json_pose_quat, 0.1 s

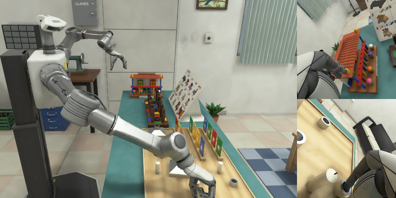R 542 -829 33, -11 -24 -97, 84 -54 3, 4, tips 16 36 134, 17 65 136, 7 47 81, -11 43 71. L 511 330 266, 0 0 -100, -97 -26 0, 104, tips 9 10 133, 25 -112 135, 6 -113 135, -11 -113 131. Base. Camera 153 -1310 649, 33 87 -36, 94 -34 1
{"right": {"position": [0.542, -0.829, 0.033], "rotation": [0.078, 0.871, 0.474, -0.106], "gripper": 0.004, "thumb": [0.016, 0.036, 0.134], "index": [0.017, 0.065, 0.136], "middle": [0.007, 0.047, 0.081], "ring": [-0.011, 0.043, 0.071]}, "left": {"position": [0.511, 0.330, 0.266], "rotation": [0.001, -0.792, 0.610, 0.002], "gripper": 0.104, "thumb": [0.009, 0.010, 0.133], "index": [0.025, -0.112, 0.135], "middle": [0.006, -0.113, 0.135], "ring": [-0.011, -0.113, 0.131]}, "base": [0.000, 0.000, 0.000]}

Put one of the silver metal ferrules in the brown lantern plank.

{"right": {"position": [0.543, -0.830, 0.031], "rotation": [0.079, 0.870, 0.474, -0.106], "gripper": 0.000, "thumb": [0.017, 0.041, 0.134], "index": [0.018, 0.059, 0.136], "ring": [-0.011, 0.043, 0.072]}, "left": {"position": [0.511, 0.331, 0.266], "rotation": [0.000, -0.792, 0.610, 0.002]}}
